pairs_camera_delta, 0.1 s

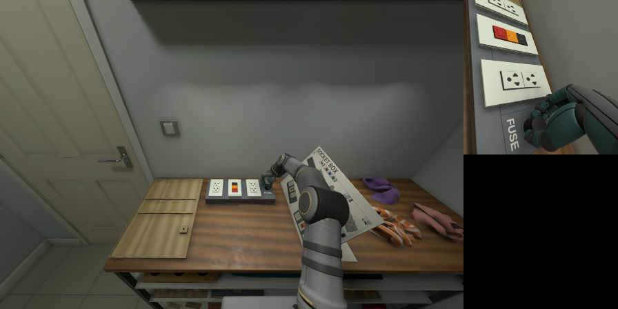R 189 170 830, 10 89 44, -56 -32 76, 18, tips 13 23 104, 20 52 105, 5 55 105. Base. Camera 677, 0 -82 -57

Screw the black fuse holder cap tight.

position x=+1 y=-1 z=+0 rotation rx=+0.0 ry=+28.7 rz=+19.7 grip=-16 thumb thumb_x=+1 thumb_y=+13 thumb_z=-4 index index_x=-2 index_y=-7 index_z=-2 middle middle_x=+0 middle_y=-7 middle_z=-3 | base forward=+0 left=+0 turn_left=+0.0
